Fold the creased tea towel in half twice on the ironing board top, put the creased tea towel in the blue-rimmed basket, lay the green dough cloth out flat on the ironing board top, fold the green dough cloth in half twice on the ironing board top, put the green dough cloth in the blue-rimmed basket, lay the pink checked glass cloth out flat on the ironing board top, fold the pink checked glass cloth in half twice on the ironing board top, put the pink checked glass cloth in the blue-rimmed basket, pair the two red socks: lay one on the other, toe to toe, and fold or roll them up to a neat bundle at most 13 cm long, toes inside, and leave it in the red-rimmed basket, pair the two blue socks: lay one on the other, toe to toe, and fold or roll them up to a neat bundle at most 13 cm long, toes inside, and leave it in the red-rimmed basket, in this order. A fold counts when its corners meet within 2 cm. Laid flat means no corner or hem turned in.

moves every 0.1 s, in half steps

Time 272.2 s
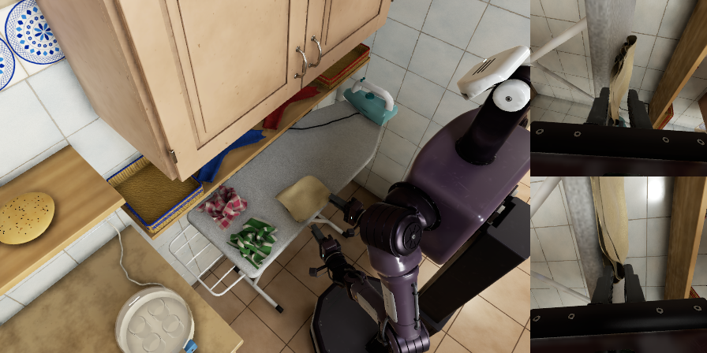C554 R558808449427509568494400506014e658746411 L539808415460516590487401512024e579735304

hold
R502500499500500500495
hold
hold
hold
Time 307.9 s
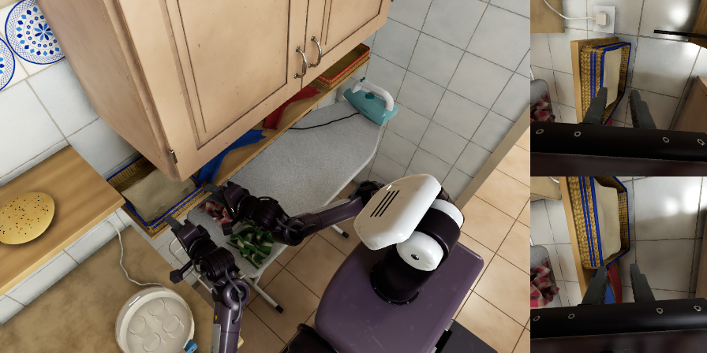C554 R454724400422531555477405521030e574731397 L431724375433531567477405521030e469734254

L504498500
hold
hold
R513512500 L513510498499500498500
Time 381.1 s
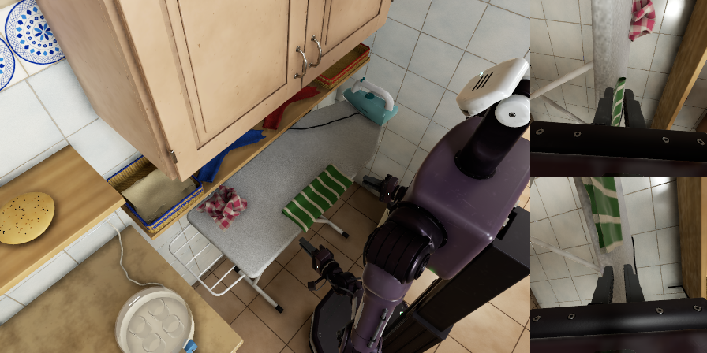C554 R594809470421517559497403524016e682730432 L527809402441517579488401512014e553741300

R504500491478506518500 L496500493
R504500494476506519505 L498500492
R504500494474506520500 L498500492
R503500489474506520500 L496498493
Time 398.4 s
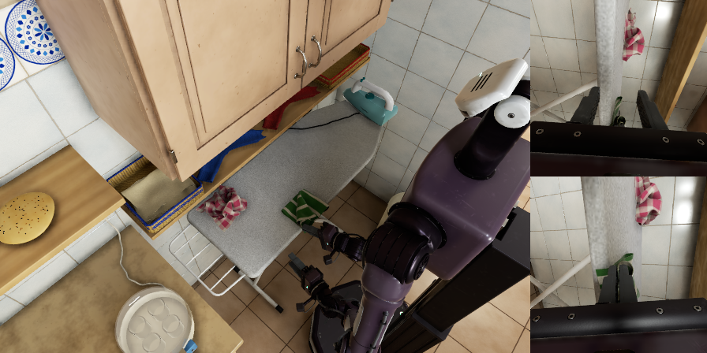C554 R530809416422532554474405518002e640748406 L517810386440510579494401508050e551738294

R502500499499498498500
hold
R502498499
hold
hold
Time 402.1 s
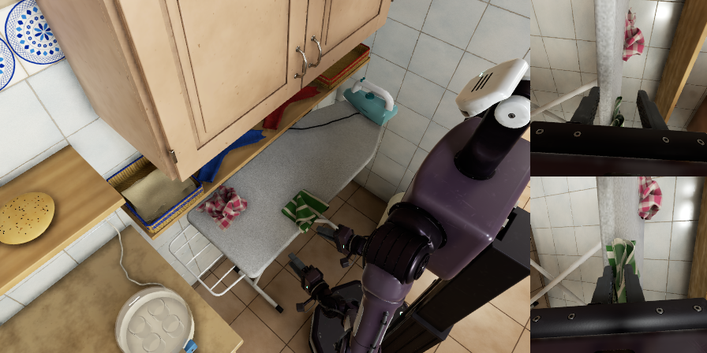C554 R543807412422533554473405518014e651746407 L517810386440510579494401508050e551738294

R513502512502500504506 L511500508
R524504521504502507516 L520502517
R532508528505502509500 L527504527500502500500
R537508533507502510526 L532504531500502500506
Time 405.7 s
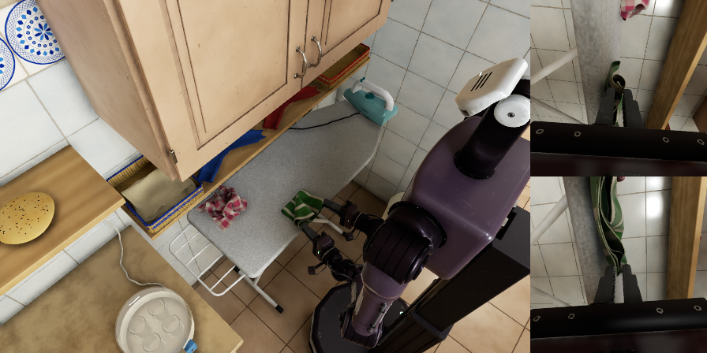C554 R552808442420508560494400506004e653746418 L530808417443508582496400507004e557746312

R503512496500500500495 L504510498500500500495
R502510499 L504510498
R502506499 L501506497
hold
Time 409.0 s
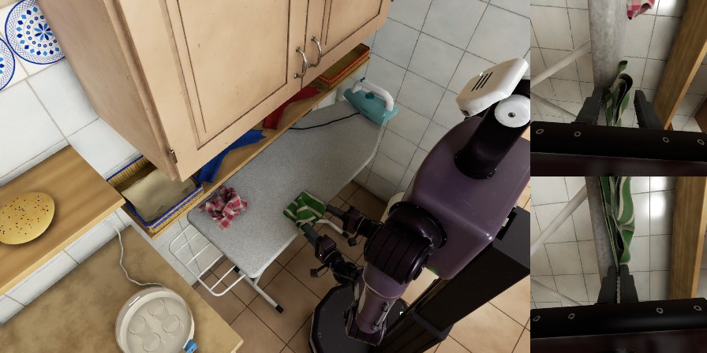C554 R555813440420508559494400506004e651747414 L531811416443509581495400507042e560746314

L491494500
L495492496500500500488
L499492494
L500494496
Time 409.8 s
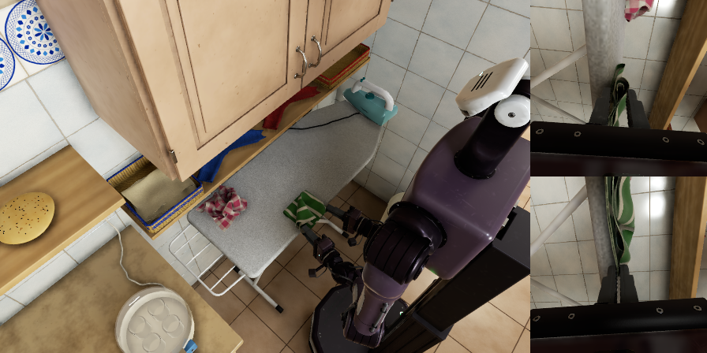C554 R555813440420508560494400506004e651747414 L530810415443509582495400508013e558746313

L501508497
L501510497501500502495
L502510499500500500495
L502508499
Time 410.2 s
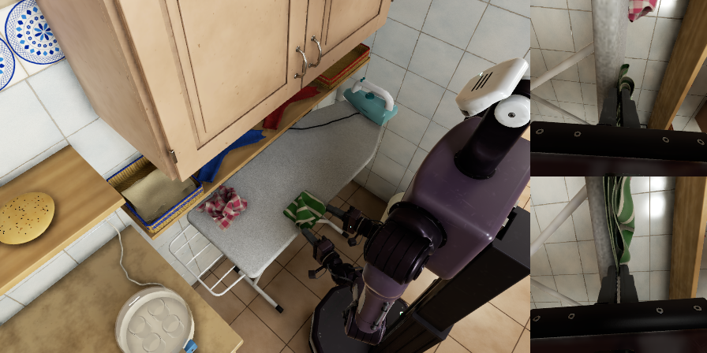C554 R555813440420508560494400506004e651747414 L530813415443509582495400508004e559746315

hold
L502502499
hold
hold
L502500499500500500500
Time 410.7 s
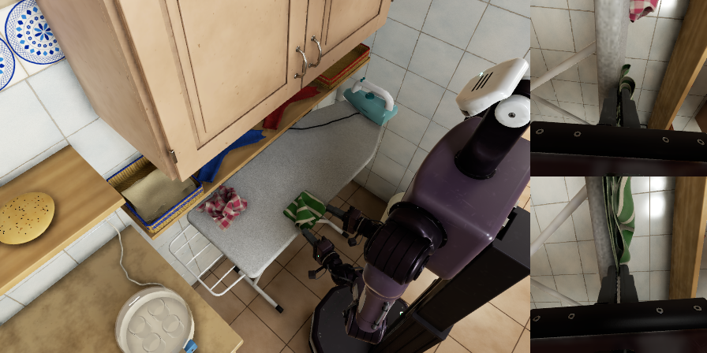C554 R555813440420508559494400506004e651747414 L530813415443509582495400507004e560746315

hold
hold
R497486504498500496500 L496486502498500496500
R491472509495500496500 L492470506497500495500
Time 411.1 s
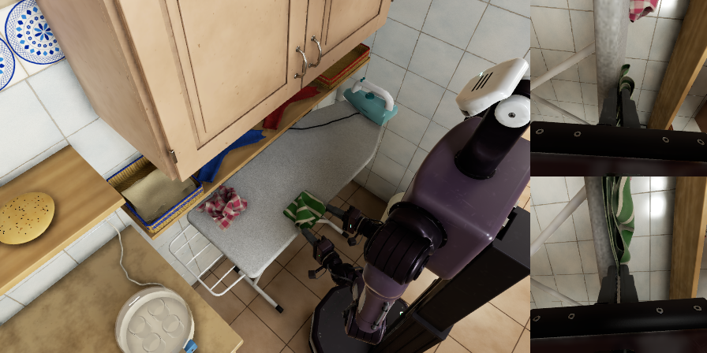C554 R554812440420510560493400506004e652746415 L530812415443510581494400508004e559746314

R487458514493500495500 L486456512494500492500e457488468
R481448516491500491500 L481448516492500488500e449484465
R480446519486500487500 L480444519488500486500e451482465
R479446520485500483500 L481444521485500483500e454482467
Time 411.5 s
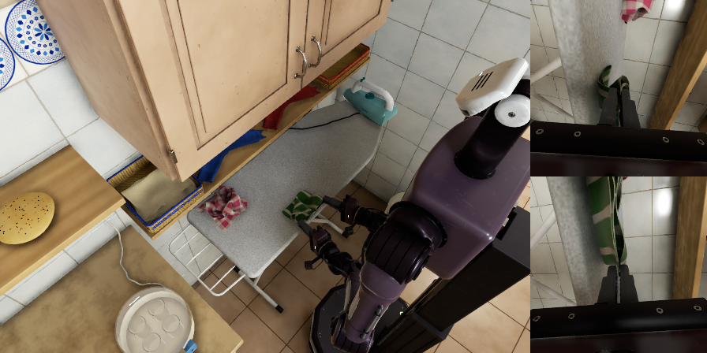C554 R550801444421520559485402514004e660743425 L526801419444520580486402514004e549743306

R477446521484498481500 L480446522484500481500e456482475
R477448521482498482500 L477448521484500481500
R478452523482500482500 L475450522483500480500
R475454522481500480500 L478454523483500480500
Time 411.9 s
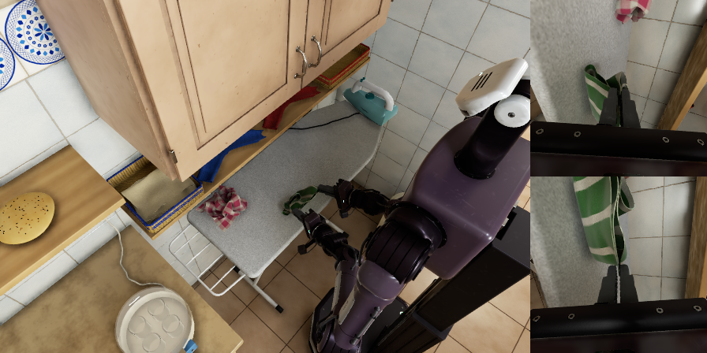C554 R545790449425539554471408527004e664740435 L520790424448539576471408527004e540739302

R475460522481500480500 L477460521481500480500
R477464521483500480500 L475464522481500480500
R477468521484500481500 L478468523483500480500
R477470521482500482500 L478470523483500480500
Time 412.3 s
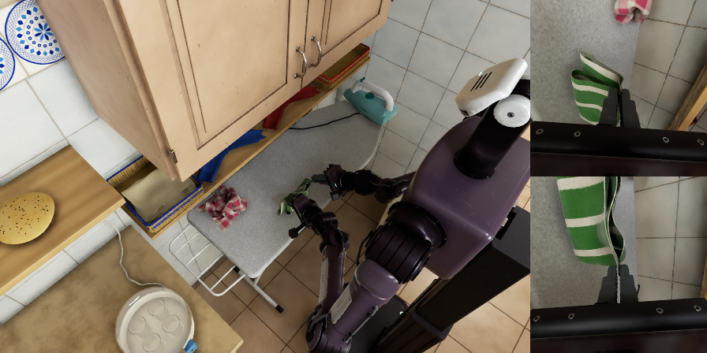C554 R539782454433557548458418539004e661739440 L515782429455556570458418539004e533737304

R477472521481500480500 L477472521482502482500
R477472521481500480500 L479474520482502482500
R479478520481500480500 L479478520481500480500
R481482521483498480500 L480480519481500480500
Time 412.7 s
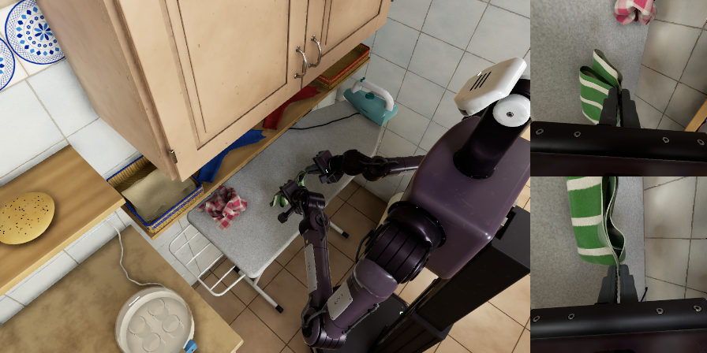C554 R533777459443573538447432550004e655741440 L509777434465571561447431550004e533739310

R483484520483498480500 L480484519483500480500
R487488518482500482500 L483488515483500480500
R489492514486500485500 L488492511485500483500
R493494508489500488500 L493496508487502488500
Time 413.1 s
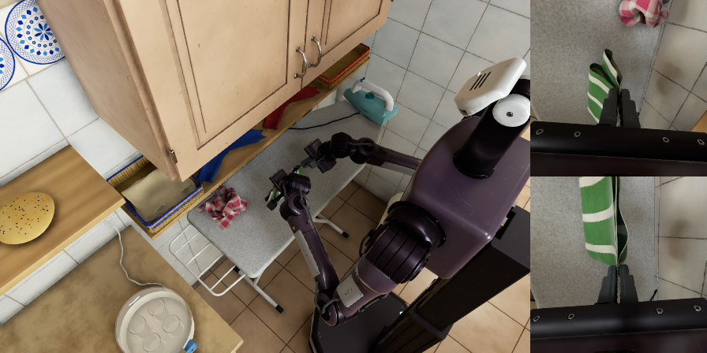C554 R530774464454584528438447557004e642746426 L505774438476583551438447557004e545746327

R497496504
R500498500499500498500
L504498498500500500500
R503498496500500500500
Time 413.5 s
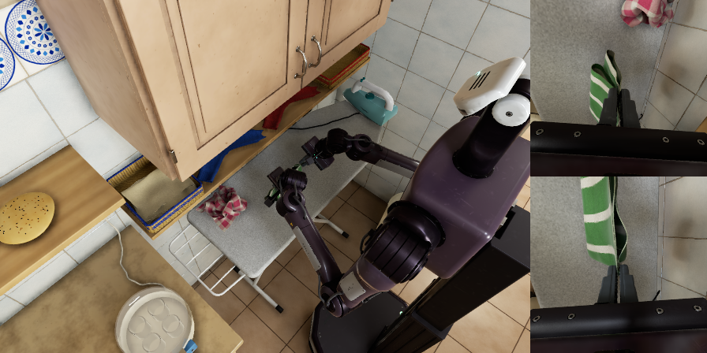C554 R529774464456586526436450559004e638747424 L505774438478585549437450559004e547746331

hold
hold
hold
hold
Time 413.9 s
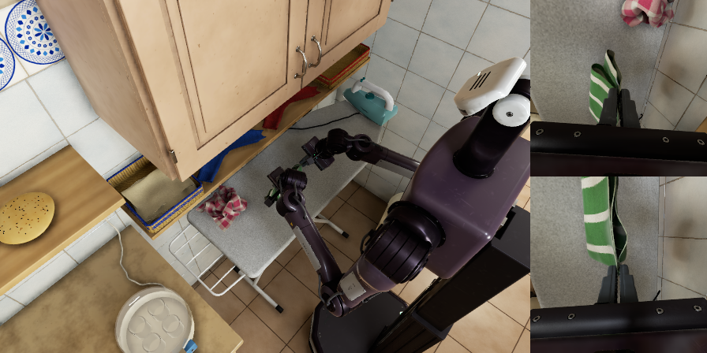C554 R529774464456586526436450559004e638747424 L505774439478585549437450559004e547746332

hold
hold
L501498497
hold
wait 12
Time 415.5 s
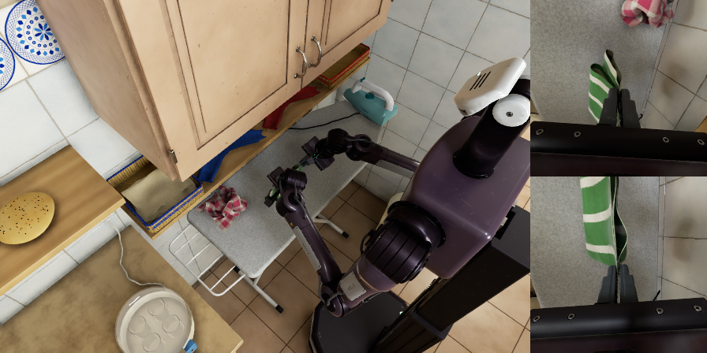C554 R529774464456586526436450559004e638747424 L505774439478585549437450559004e547746332

R498508501 L500508500
R496518502501500502500 L497520504501500502500
R496530502502500504500 L493530504504500503500
R498538501505500504500 L495536503505500504500
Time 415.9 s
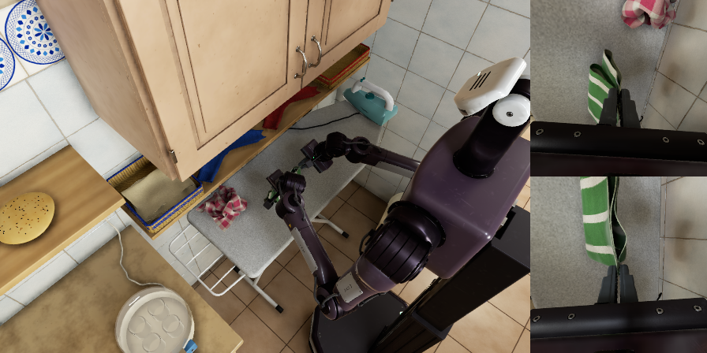C554 R528779465455585527437448558004e639747426 L503779440477584550437448558004e544745329

R500542500505500506500 L499540498505500506500
R503540496506500508500 L504540495506500508500
R509538491509500509500 L509540491509500509500
R514538488509500509500 L512538487509500509500
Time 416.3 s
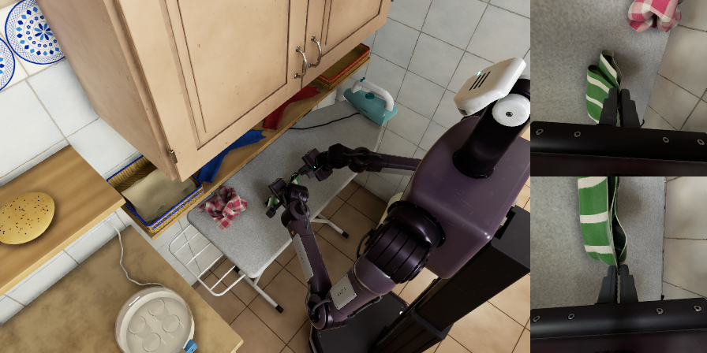C554 R529789464450581532440441555004e646745431 L504789439472579554441441555004e537743321

R516536487510500511500 L515536486510500511500
R515534486512500514500 L517534485514500513500
R519532484513500516500 L519532484514500513500
R520530481514500515500 L520530481514500515500
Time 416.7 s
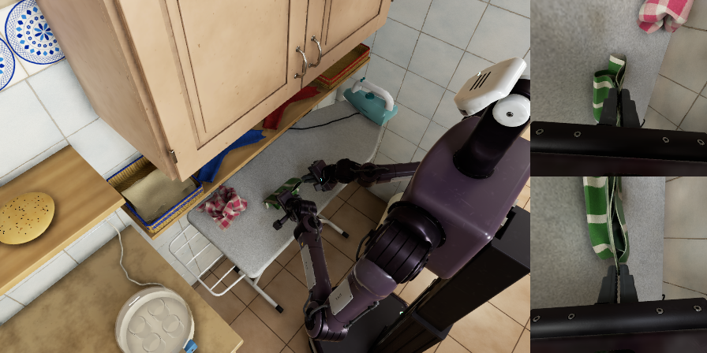C554 R533796461442572539447431549004e653743435 L508796436465571561447431549004e534741314

R521528480514500515500 L521530480514500515500
R523526479514500515500 L521528480514500515500
R523526479514500515500 L521524480515500517500
R523524479515500517500 L524524477516500519500
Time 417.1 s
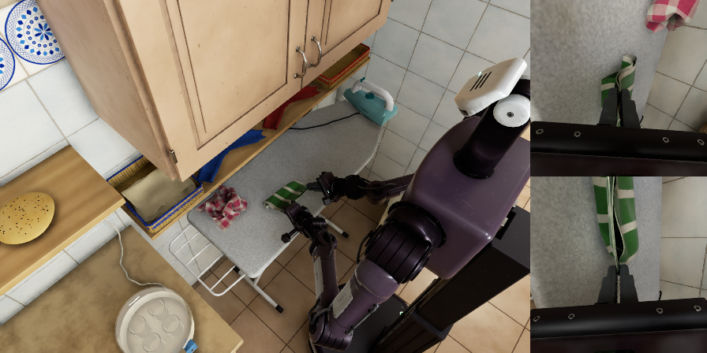C554 R538803457434560546456420541004e657742434 L512802431457558569456420541004e537740309

R525522478516500519500 L524522477516498519500
R526522476518500518500 L526520476516498519500
R526518476518502518500 L526518476516500519500
R528516475516502519500 L528518477518500518500
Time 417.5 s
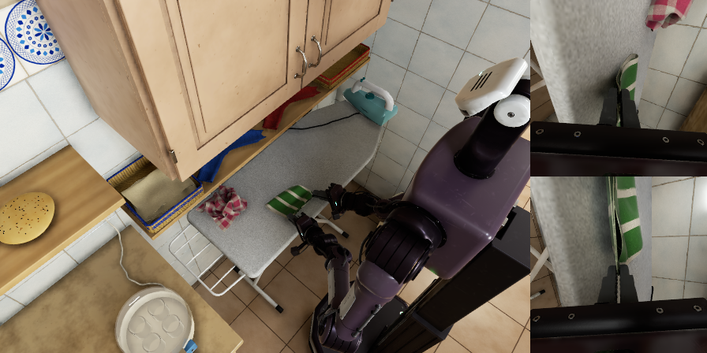C554 R543807451427543553468410530004e659743429 L518807426449543575468410530004e542742308

R528514475516500519500 L528514475518500518500
R528512475516500519500 L528512475516500519500
R525508478514500515500 L523510479514500515500
R519504484510500511500 L517504485510500511500
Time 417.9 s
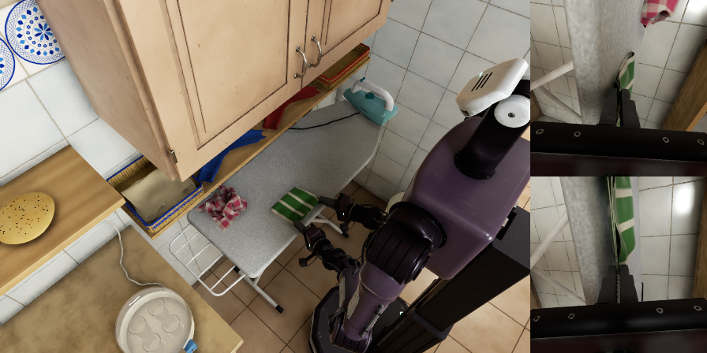C554 R549810446422528557480404519004e659744423 L523810421445527579480404519004e549744309

R509502491505500506500 L509500491505500506500
L504500495
R500500500 L502500499
hold
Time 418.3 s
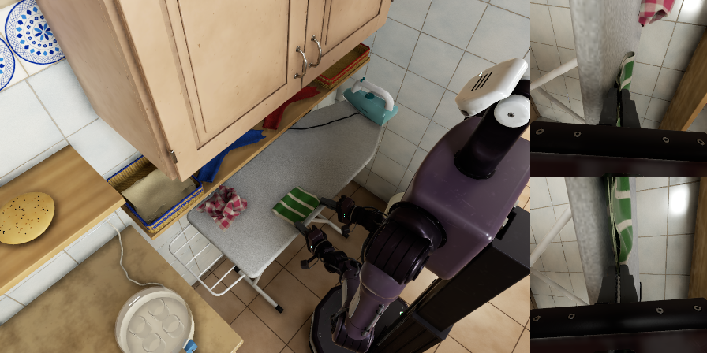C554 R549810446422526557481403518004e658745421 L524810420445525580481403518004e551744309

hold
R502494499500500500506 L500494500500500500505
R500490500500500500511 L500490500500500500511
R500490500 L500490500
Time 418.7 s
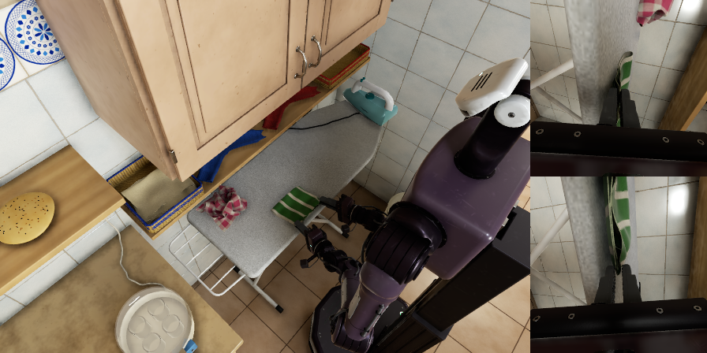C554 R549809446422526557481403518015e659744422 L524809421445525580481403518007e550744309

R500492500 L500492500
hold
hold
R504500498 L496500493
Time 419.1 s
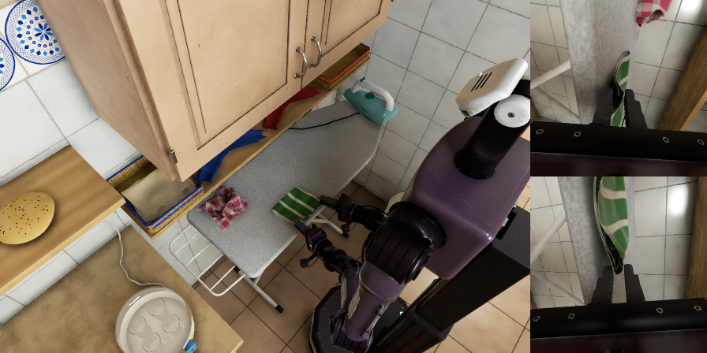C554 R549808446422526557481403518015e659744422 L523808421445525580481403518015e550744308

R508500498 L491500487
R513500495 L487498484
R515498495 L486498482
R517498494 L486498480
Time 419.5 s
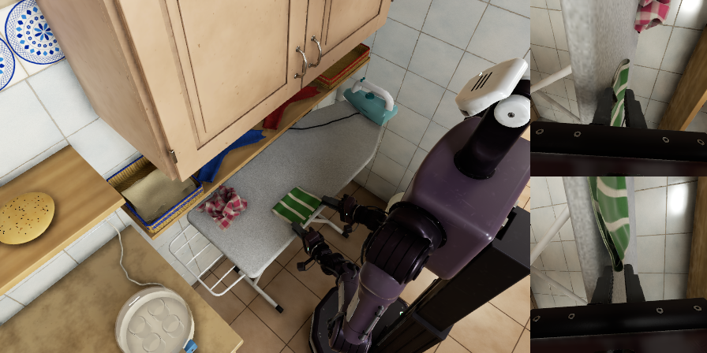C554 R551808446422526557481403518015e661744422 L520808417445525580481403518015e548743306

R519500493 L485498479
R520498490 L487498475
R520496487 L494498471
R524496486 L502496465
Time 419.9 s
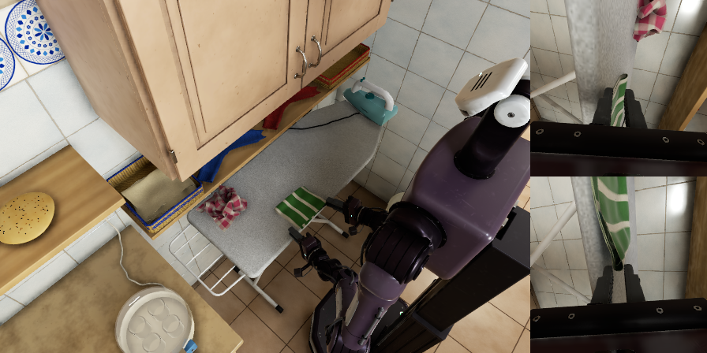C554 R556808443422526557481403518015e664743421 L518808411445525580481403518015e546741302

R525496483 L514496461
R526494480 L527494460
R526496480 L535496462
R516498487 L522496477
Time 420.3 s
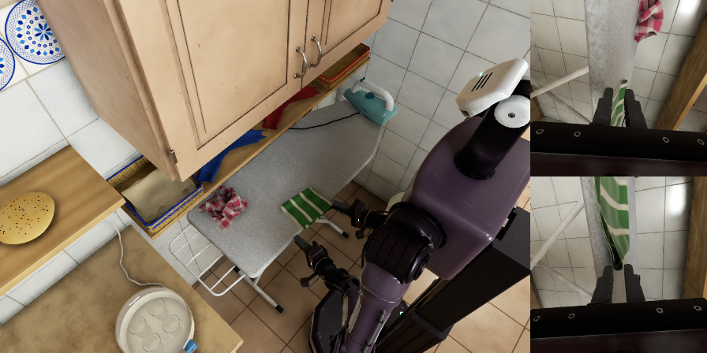C554 R561807439422526557481403518015e667741420 L524807403445526580481403518015e548738296

L508498494
hold
hold
R502498499
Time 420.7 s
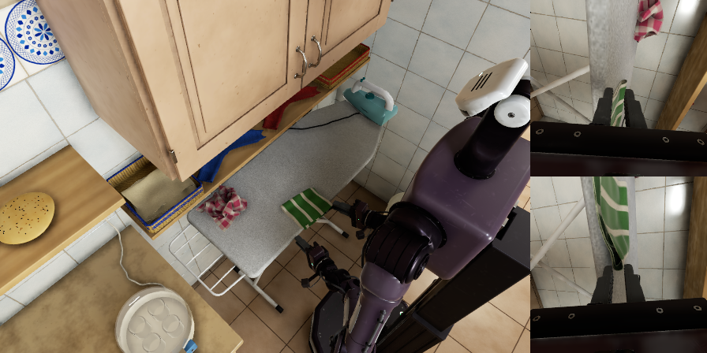C554 R561807439422526557481403518015e668741420 L523807403445525580481403518015e548738295

hold
R504498498503502501517
R499496498506504504500
R497496499510506506528
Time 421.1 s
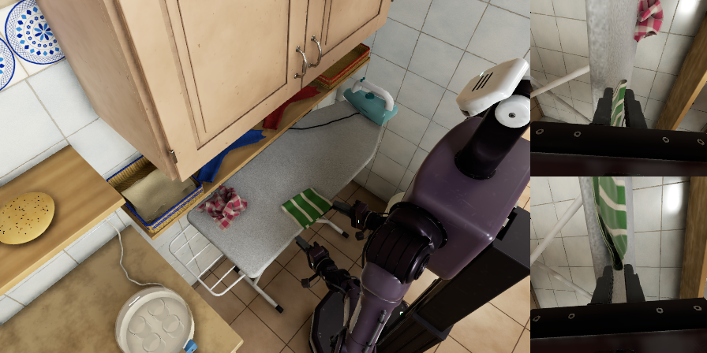C554 R561807439423523559483403515015e667742418 L524807403445525580481403518015e548738295

R496504497512506510500
R495512494512506510533
R495512494510506511500
R493508499506504508500
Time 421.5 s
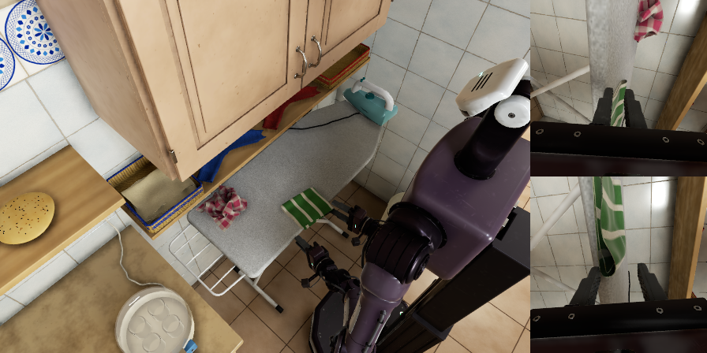C554 R559809438424512564491401508050e659745411 L523807403445525580481403518015e548738295

R488504506505502504500
R486500512
R491500509
hold
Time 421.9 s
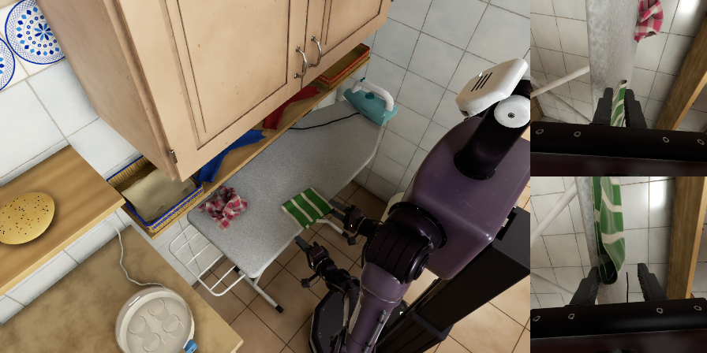C554 R556810440425510565492400506050e655746410 L523807403445525580481403518015e548738295

hold
R504498498500500500488
hold
hold
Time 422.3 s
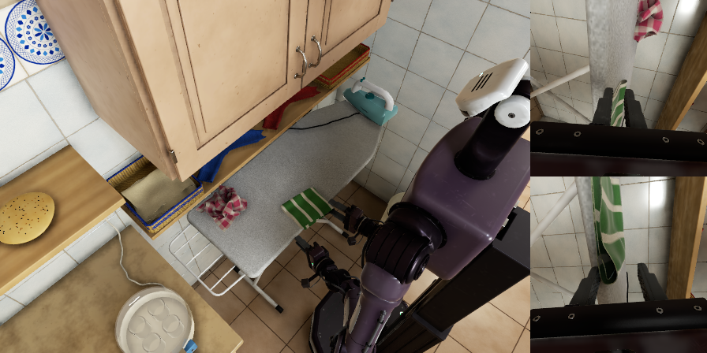C554 R556809440425510565492401506050e655746410 L523807403445525580481403518015e548738295

hold
hold
hold
R504498498498500501486
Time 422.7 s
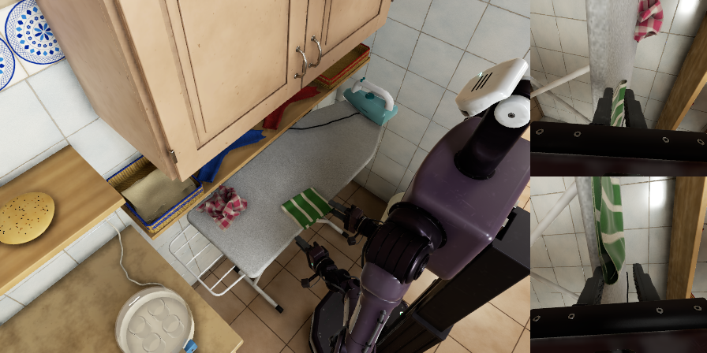C554 R556809440425510565492401507031e655746410 L523807403445525580481403518015e548738295

R504500498
R504502498500500500486
R502504499
R504508498500500500494
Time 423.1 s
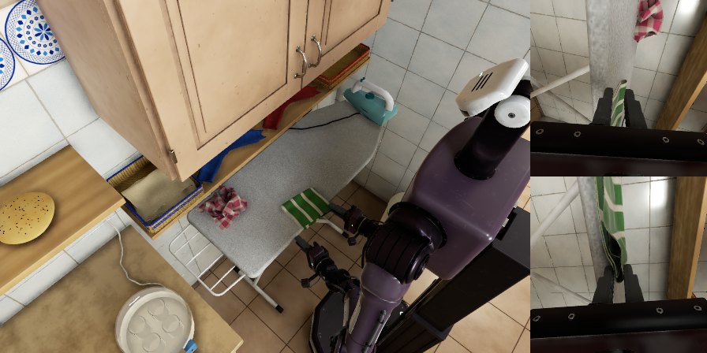C554 R557810440425510565492401507006e655746410 L523807403445525580481403518015e548738295

R504510498500500500494
R504510498
R502506499
R502502499
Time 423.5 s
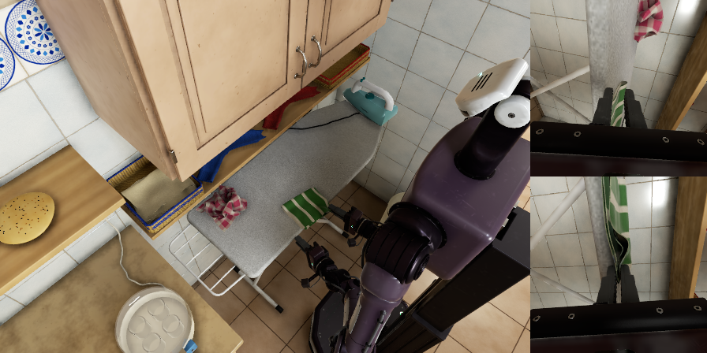C554 R557812440425510565492401507006e653746409 L523807403445525580481403518015e548738295

hold
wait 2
R504498498 L509500500501500502500
R506498499 L515504499502500504507
R506500499 L522506500501502506500
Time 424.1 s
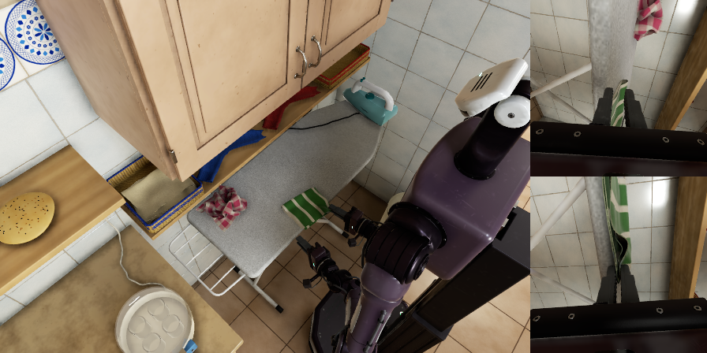C554 R557812440425511565492401507006e653746409 L525808403445524580483403517015e549739296

R509500500 L526506502502502508511
R509498500 L525506505504500507500
R509498500 L522504507503502505512
R509500500 L521502510503502505500
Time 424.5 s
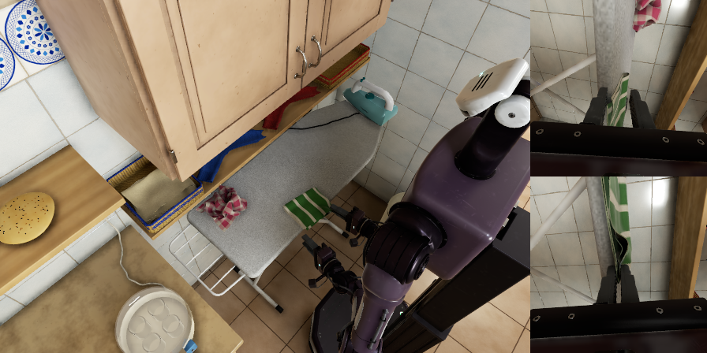C554 R559812440425511565492401507006e654746409 L530809404445519581488402515029e553741299

R507500501 L519500511504502507500
R507500501500498500500 L520498512503502505500
R509498500500496500500 L518498513504500503500
R508498498500494500500 L519496515504500503500
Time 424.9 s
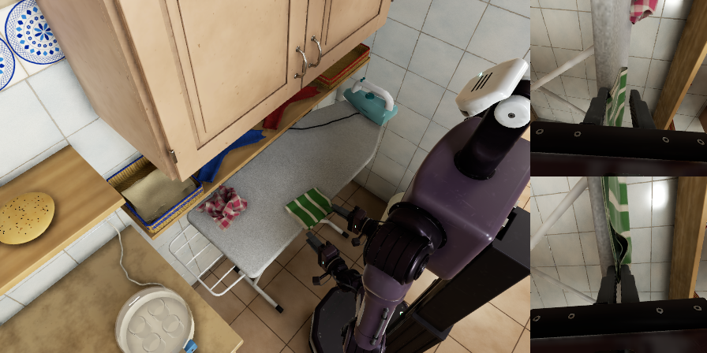C554 R560812440423511563492401507006e656746410 L534809407445515582492401513029e556743303

R508500498500494500500 L519496515504502503500
R509500500500496500500 L517498516504502503500
R509500500500496500500 L515496517505502504500
R506500499501496502500 L513496516504500503500
